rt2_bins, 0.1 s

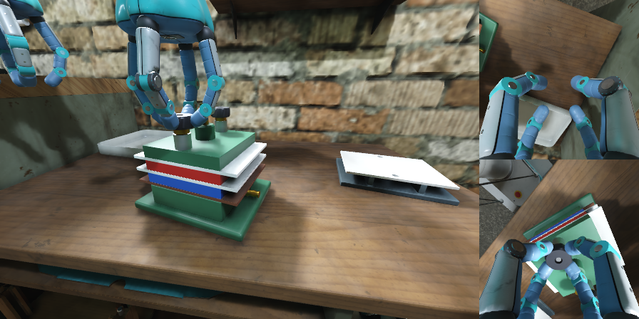R 365 120 139, 0 0 -100, 100 2 0, 24, tips 0 -19 122, 18 0 122, 0 18 122, -19 0 122. L 391 360 181, -1 0 -100, -91 42 1, 41, tips 0 27 123, 27 0 123, 0 -27 123, -27 0 123. Base. Head 10 22. Camera 171 16 170, 91 16 -37, 18 -98 0

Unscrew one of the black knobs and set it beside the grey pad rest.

0 128 128 128 128 128 174 237 128 128 128 128 128 128 128 128 128 128 128 128 128 128 128 128 128 128 171 128 128 128 128 128 128 128 128 128 128 128 128 128 128 128 128 128
